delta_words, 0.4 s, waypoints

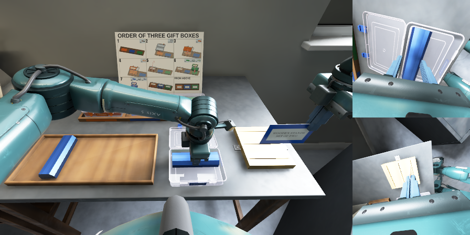R 356 295 288, 0 100 0, 2 0 -100, 1. L 60 432 292, 1 99 17, 2 17 -98, 48. Base. Head 0 43. Camera 476, 0 68 73, 100 0 0

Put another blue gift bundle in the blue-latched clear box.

R away 1 open 1 L left 3 up 21 near 1 ccw 5 B500500500
